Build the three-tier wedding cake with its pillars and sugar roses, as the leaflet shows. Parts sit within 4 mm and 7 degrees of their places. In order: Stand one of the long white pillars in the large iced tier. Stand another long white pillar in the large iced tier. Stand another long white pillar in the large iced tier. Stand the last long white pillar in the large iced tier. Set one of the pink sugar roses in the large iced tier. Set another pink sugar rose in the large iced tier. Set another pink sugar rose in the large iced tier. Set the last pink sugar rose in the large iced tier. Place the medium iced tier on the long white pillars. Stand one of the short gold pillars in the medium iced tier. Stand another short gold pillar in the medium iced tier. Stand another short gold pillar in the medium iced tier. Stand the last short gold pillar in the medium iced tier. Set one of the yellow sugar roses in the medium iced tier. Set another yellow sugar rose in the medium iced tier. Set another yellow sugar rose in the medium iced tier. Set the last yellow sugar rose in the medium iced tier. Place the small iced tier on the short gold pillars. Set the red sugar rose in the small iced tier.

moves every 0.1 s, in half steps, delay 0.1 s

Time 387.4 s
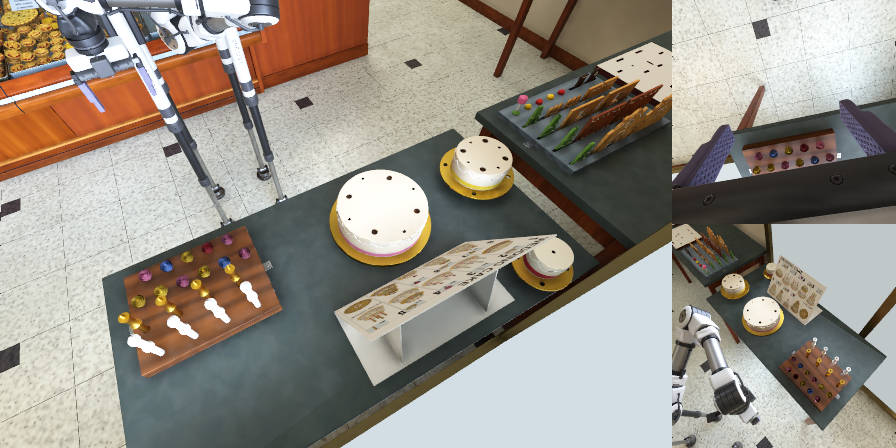C557 R374622419500600499588501547110e457583449

hold
R500494500
R500480500e500482500
R500464500e500464500
R500450500e500450500
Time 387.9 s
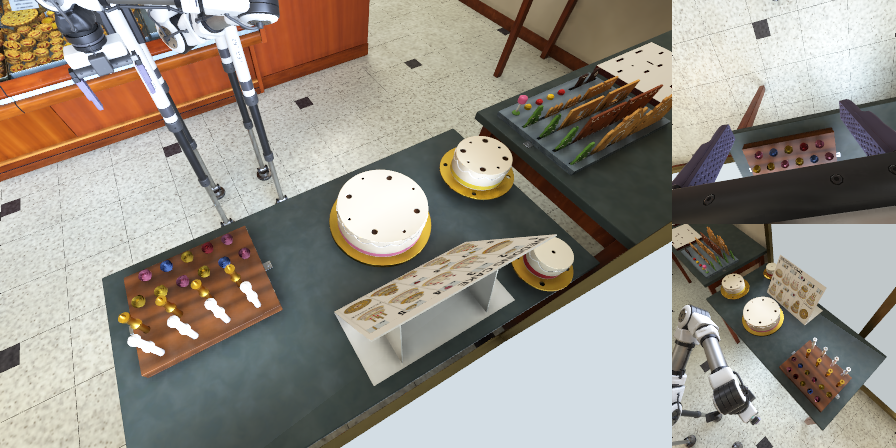C557 R374619419500600499588501547110e457582449

R500448500e498450500
R500450500e498452500
R500460500e500458500
R500478500e502470500
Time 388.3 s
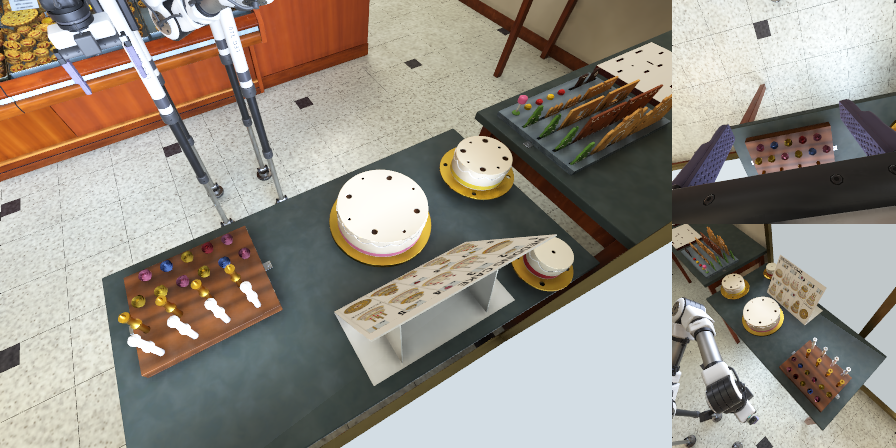C557 R374609419500600499588501547110e457572449

R500494500
hold
hold
hold
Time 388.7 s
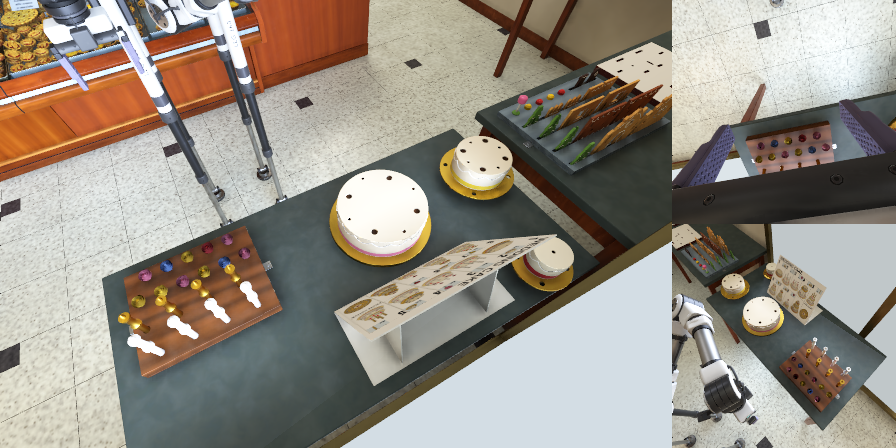C557 R374607419500600499588501547110e457568449

hold
B505498505
B517495515
B532491529
B546488541
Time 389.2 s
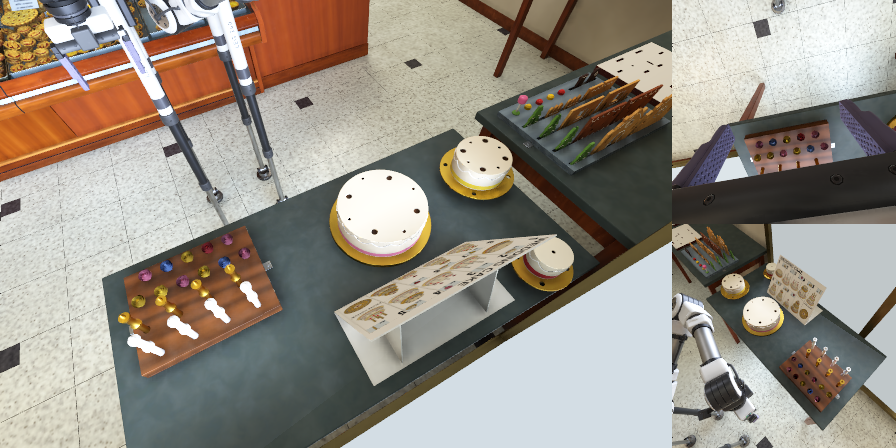C557 R376607418500600499588501548110e459568448

B556485550
B560484554
B559485553
B552487547
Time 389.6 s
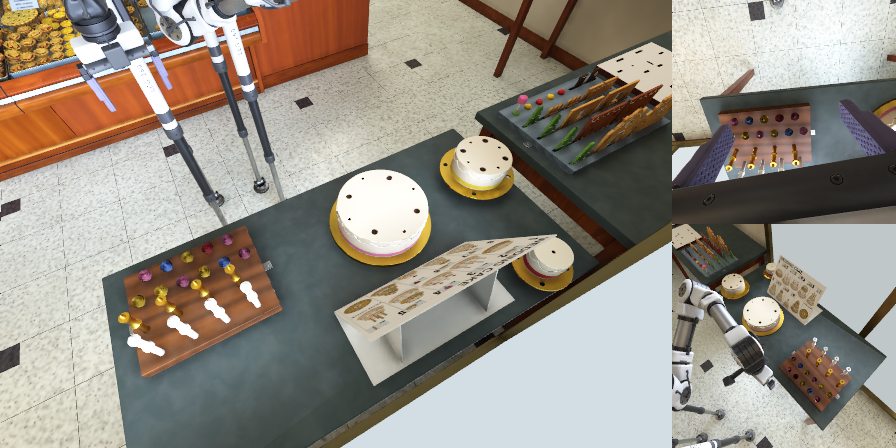C557 R399607399500600499581501559110e477568441

B541489537
B526493524
B511497510
hold
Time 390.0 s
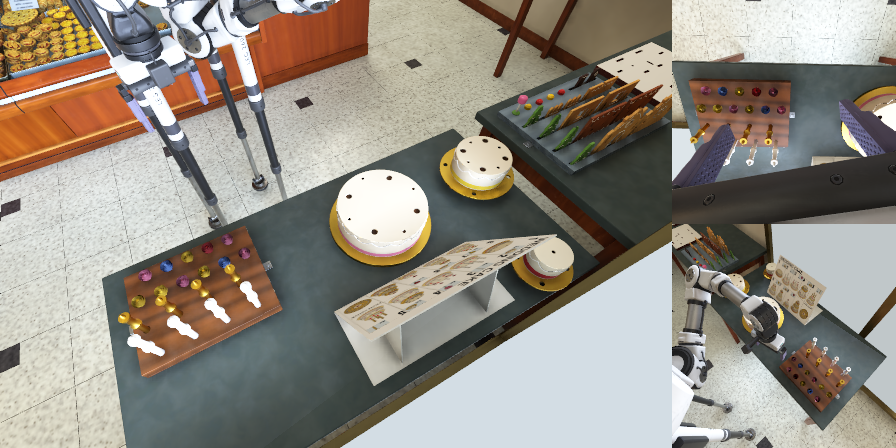C557 R420608386499600500574501568110e492568437

hold
hold
hold
hold
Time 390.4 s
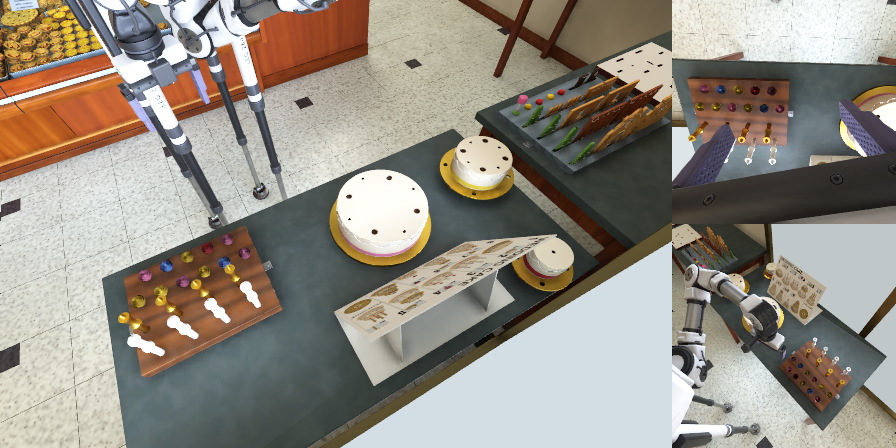C557 R420607387500600499574501568110e493568437

hold
R501500498
R507498480500496500500
R516498459500492500460
R527516435500486500460
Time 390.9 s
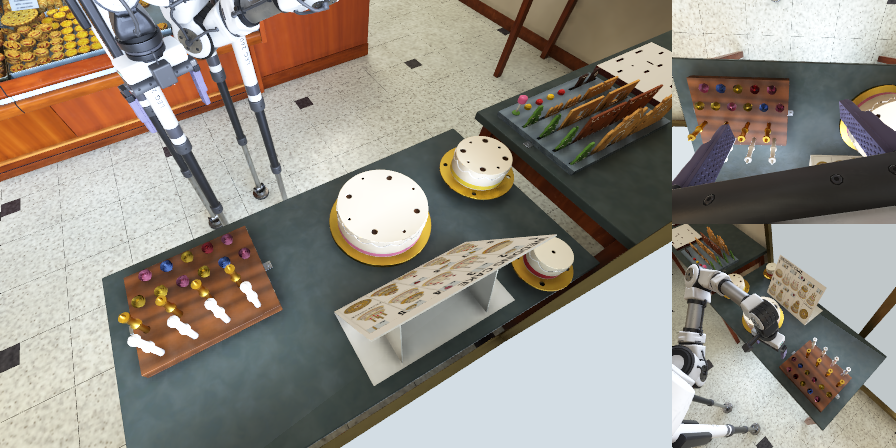C557 R420607385500600499573501568110e493568437

R535540417500480500460
R539558408500476500500
R537564408500478498500
R535566411500480498460
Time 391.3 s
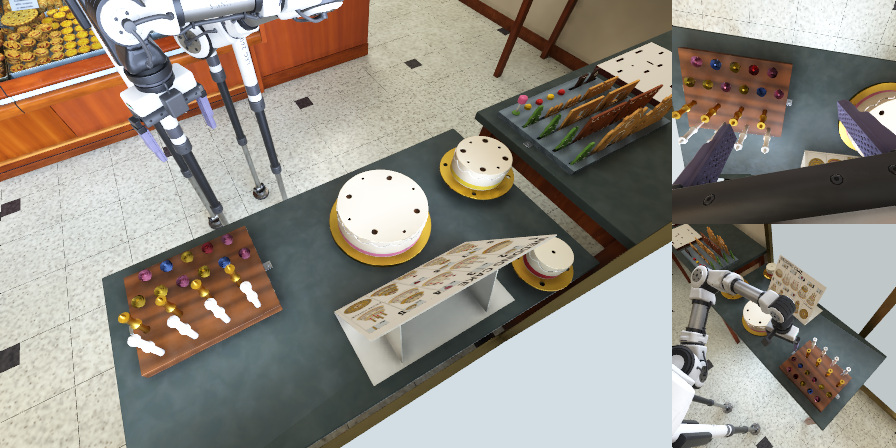C557 R427613370499600500564500577099e491571431

R536566413500482498460
R538568412498482499466
R536568413498484500500
R536568413498482500500
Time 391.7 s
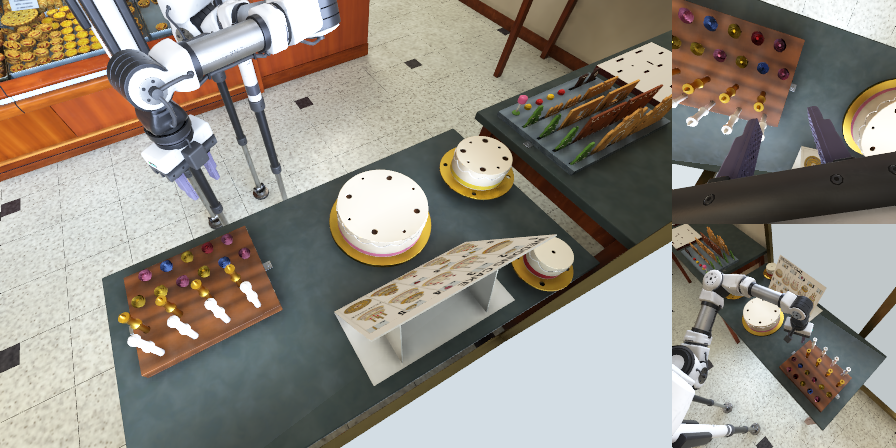C557 R434626352500600500553500585042e489576422

R536570413500482498500
R534572415500480498500
R533576417500478498500
R532580424498480500500
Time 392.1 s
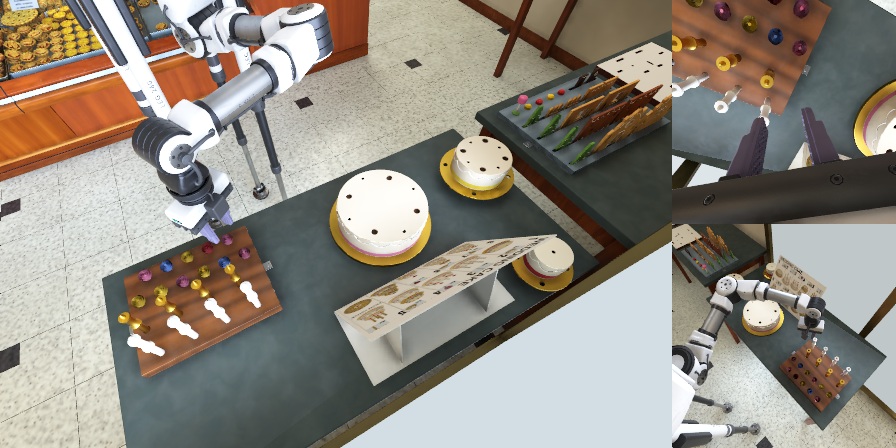C557 R441640334500600501542499591037e486584412

R528582429498484500500
R520574450498488499500
R511560468500492498500
R505534486
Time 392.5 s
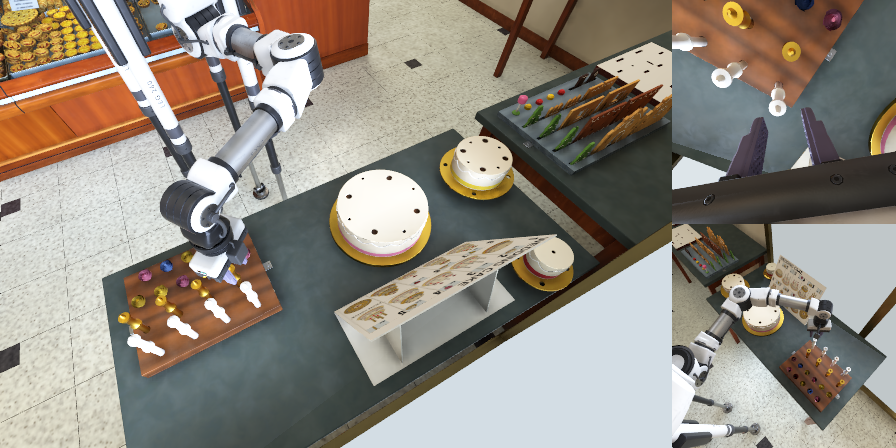C557 R446656320500600500531500595037e481593403

R501514496
R500502500498500500500
R500500500
hold
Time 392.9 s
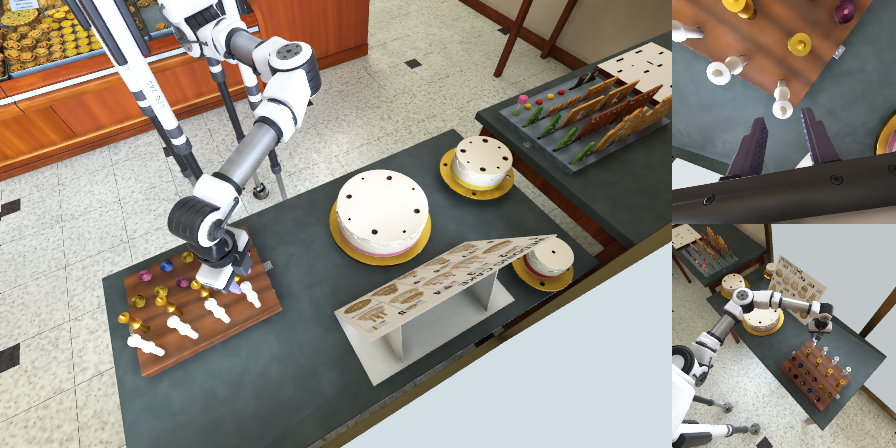C557 R447660319500600500529500596037e480596402

R500510500
R500530498
R501554498
R501572498
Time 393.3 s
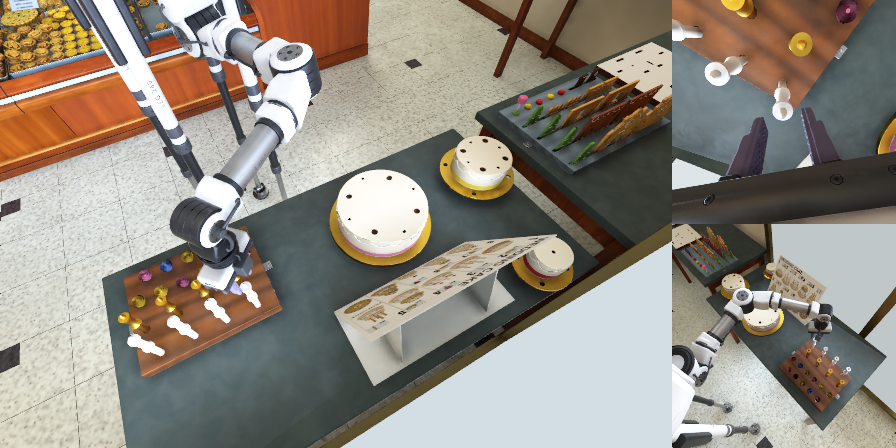C557 R447663319500600500529500596037e480597402

R501578498
R500572500
R500556500500500500484
R500540500
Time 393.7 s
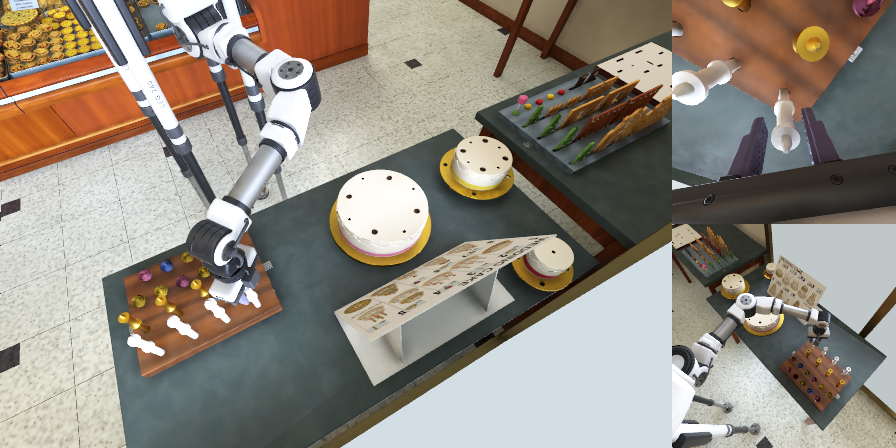C557 R447677318500600500529500596037e479604401

R500524500
R500512500
hold
R500502500500500498490
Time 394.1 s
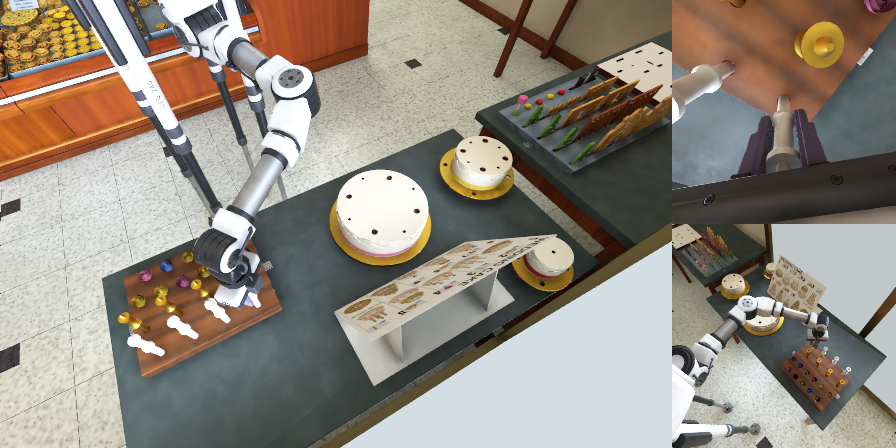C557 R447683318500600500529500596023e479607401

R500502500500500498490
R500498500500500500490
R502476500
R502448500
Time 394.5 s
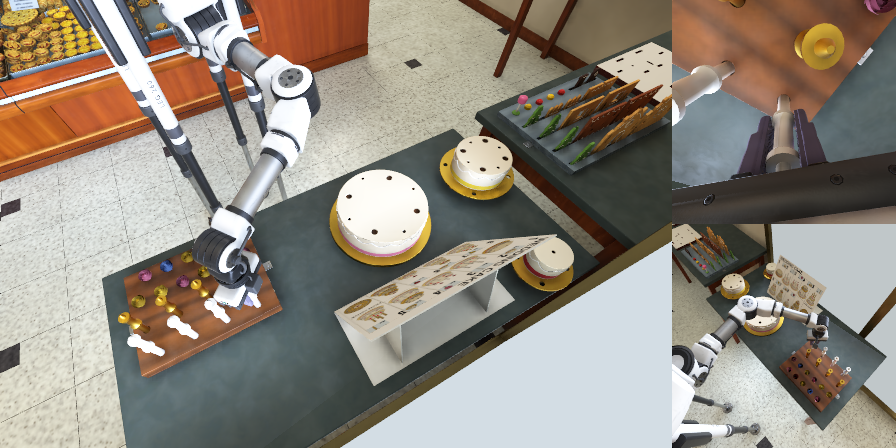C557 R447683318500600500529500596023e479607401

R504414501500498500500
R508396506500496500500
R519388512500494500500
R531394517500494500500
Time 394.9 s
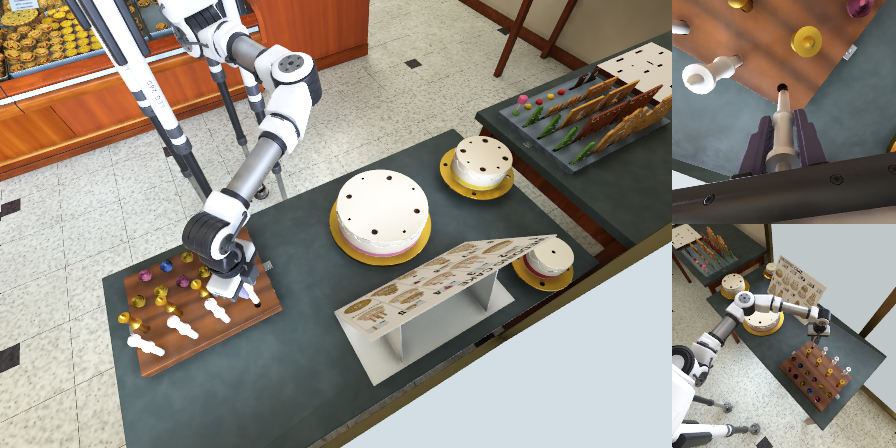C557 R448668318500600500528500596023e480599402

R548404527500492500500
R563416536500492500500
R577432544502492501500
R587450550502492501500
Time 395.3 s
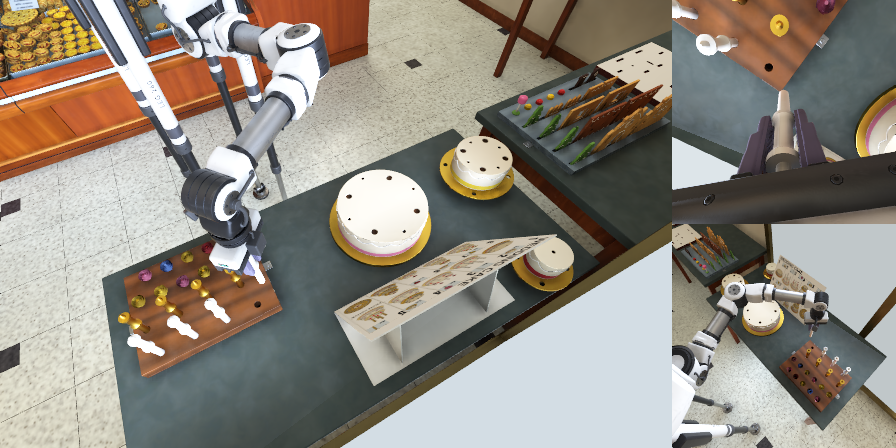C557 R457648324500600499523501597023e485589410

R596470554500494500500
R599484556500494500500
R599494558500494500500
R599502558500494500500
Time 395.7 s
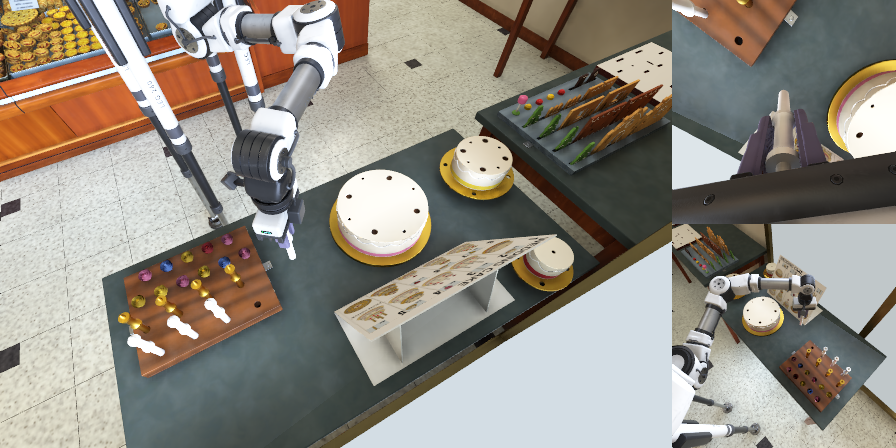C557 R476641334500600499518501598023e493585423

R599508558500494500500
R599510558
R599510558502496500500
R599510558502494500500
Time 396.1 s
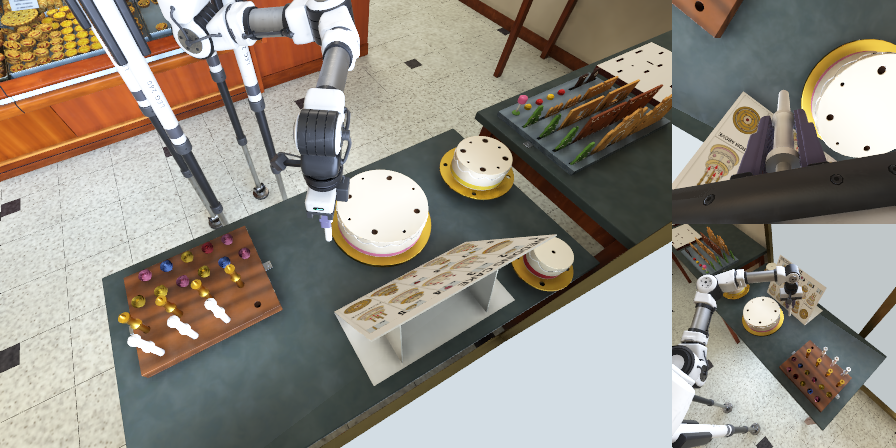C557 R496642346500600499515501599023e498586436

R599510556500494500500
R599510558500494500500
R599510558500494500500
R599512558500494500500
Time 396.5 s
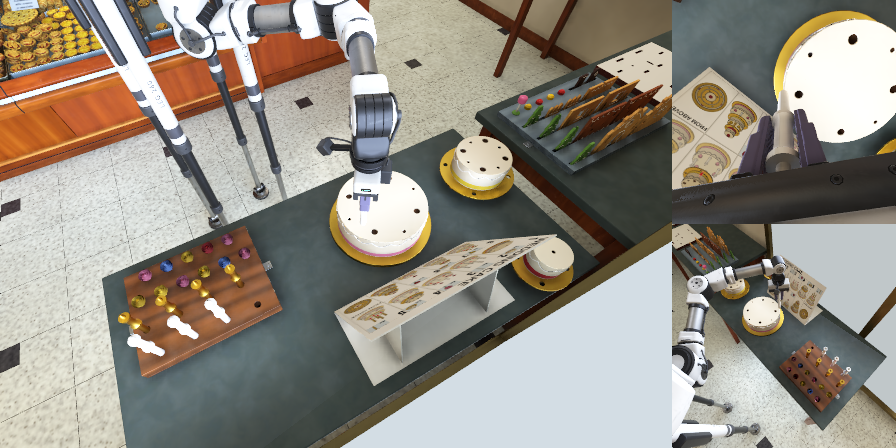C557 R519644358500600500510500599023e502589448

R597516556500494500500
R597520556500494500500
R594526555500494500500
R589534552501494498500
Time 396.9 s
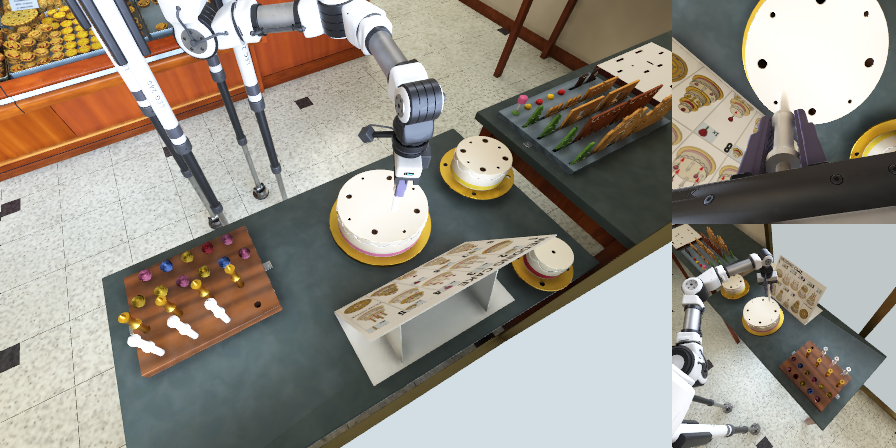C557 R539647370499600500506500600023e503592453

R568540539501496498500
R541540523
R519528510
hold
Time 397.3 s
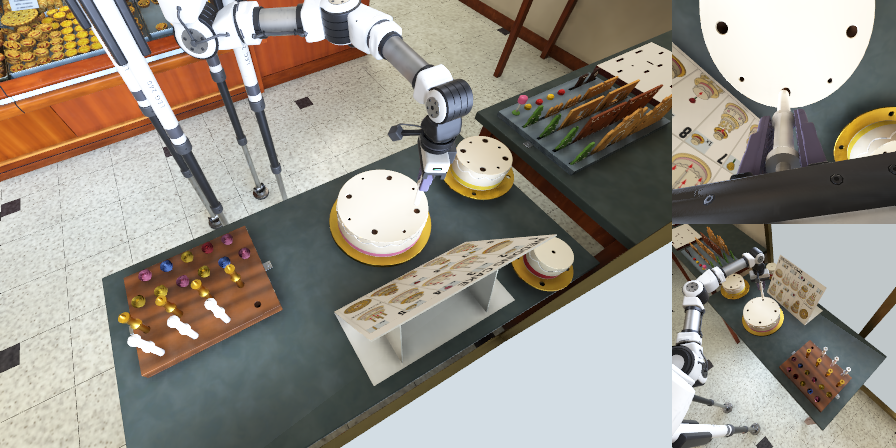C557 R551655376500600500504500600023e504596453

hold
hold
hold
R502516500498498500500
R504530499
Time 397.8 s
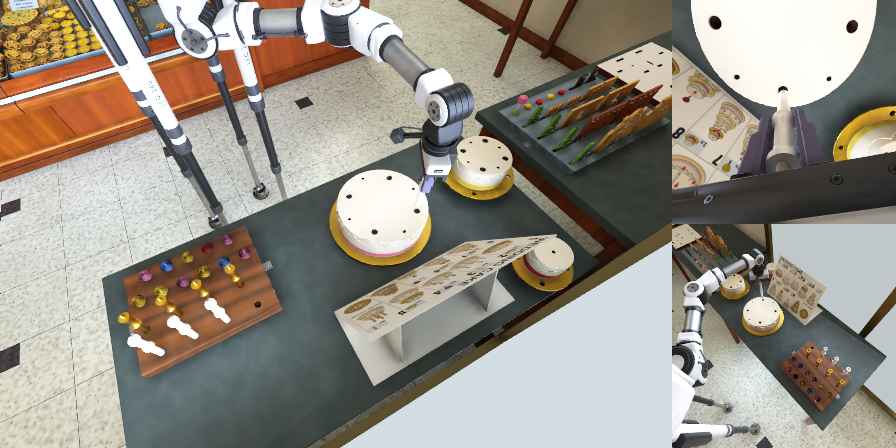C557 R551656377500600500504500600023e504596453

R504538499
R501532498
R500538498
R500550500
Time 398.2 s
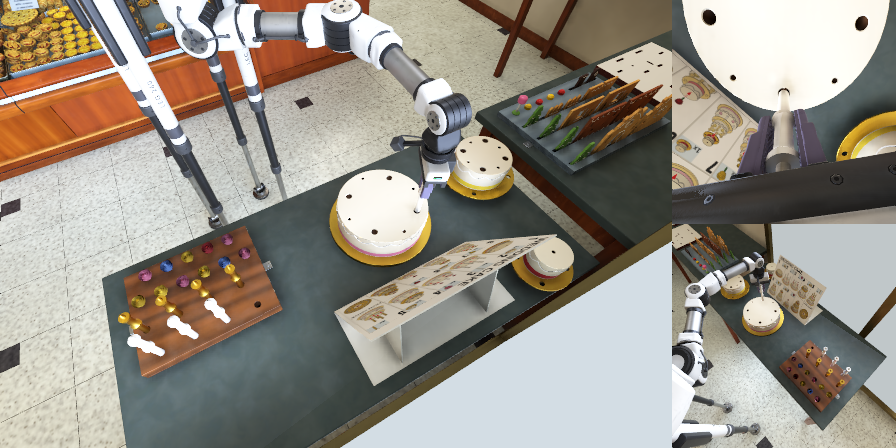C557 R552662376500600499503501600023e504599453

R500560500
R500560500
R500556498
R500550500
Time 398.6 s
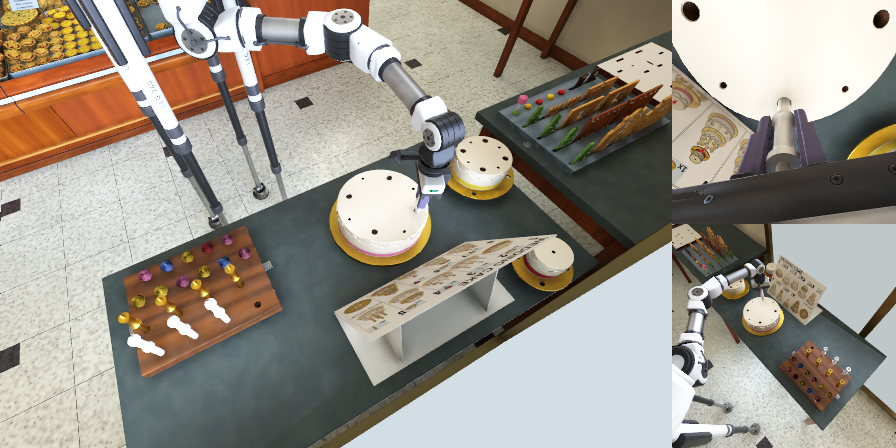C557 R552673376500600499503501600023e504605452

R500538498
R500524498500500500514
R500512498
hold
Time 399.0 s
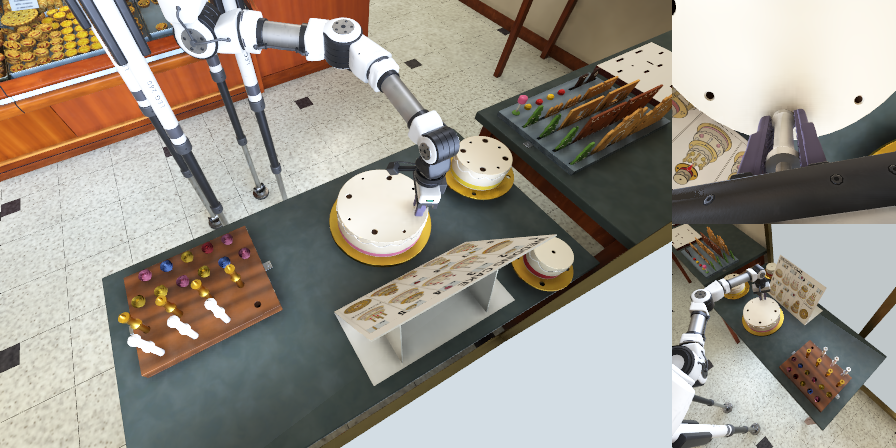C557 R552681376500600500503500600023e504609451

hold
hold
hold
hold
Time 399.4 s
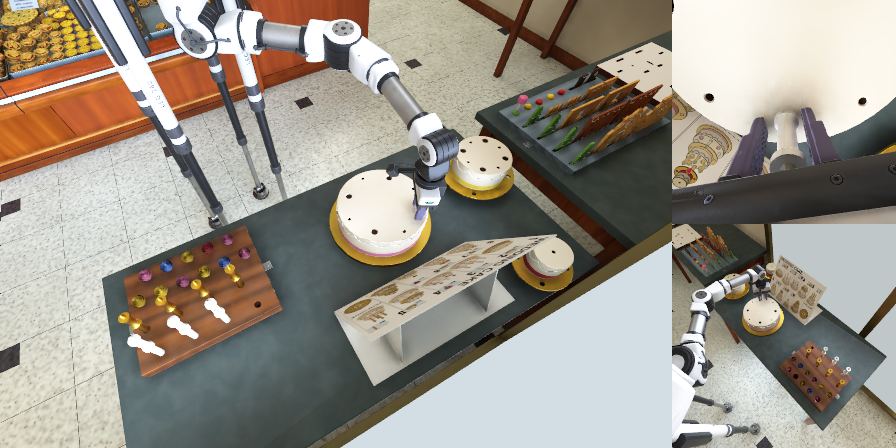C557 R552682376500600500503500600037e503609451

hold
hold
hold
R500472500
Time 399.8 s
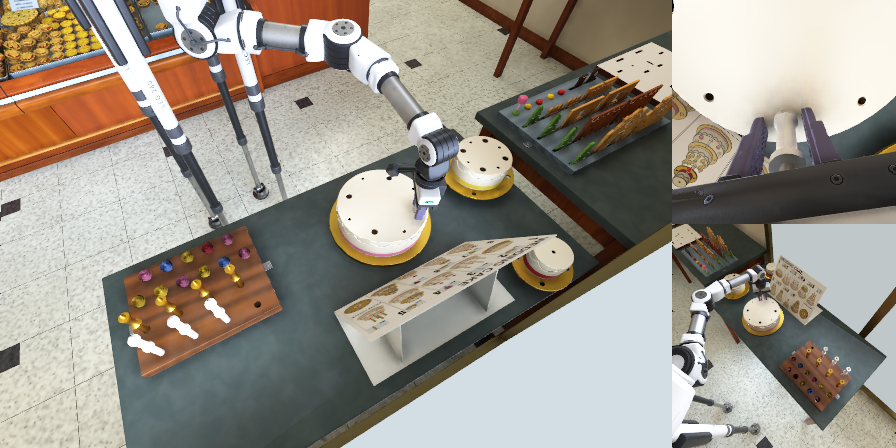C557 R552682376500600499503501600037e504609451

R500442500
R500410500
R498394500
R488386493
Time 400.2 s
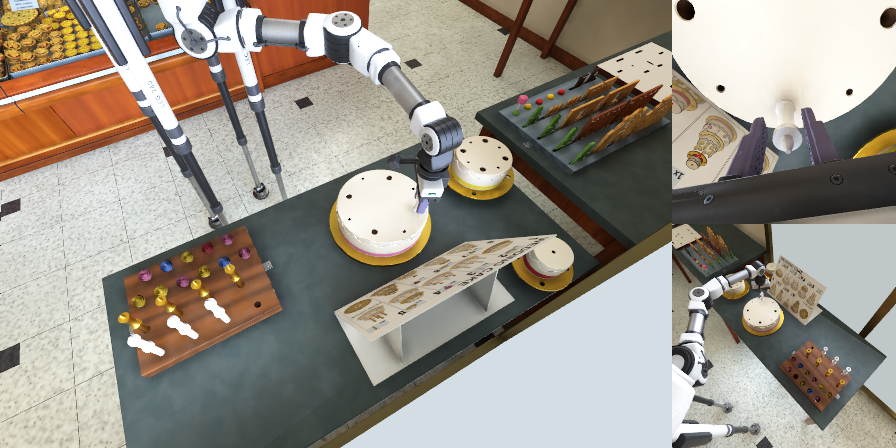C557 R552672376500600499503501600037e504604452

R473390482500498500500
R447412468
R423434456500496500500
R406460447
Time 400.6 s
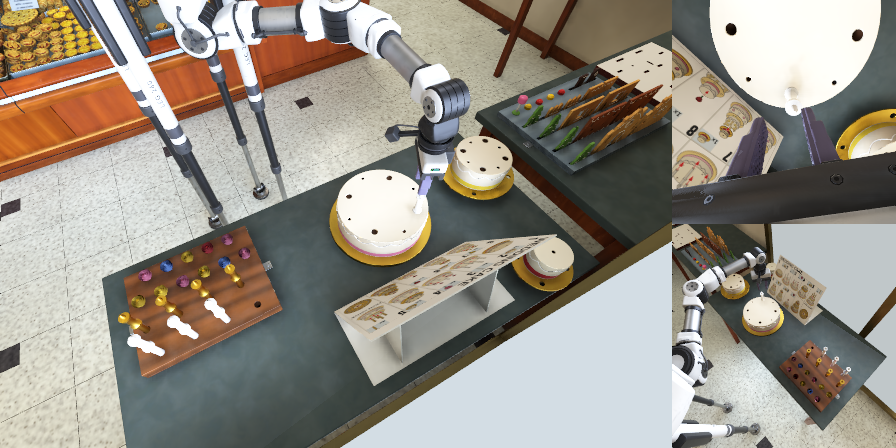C557 R546650373501600499502501600037e503593453

R401478442500496500500
R399494441500496502500
R399502441
R399508441500498500500
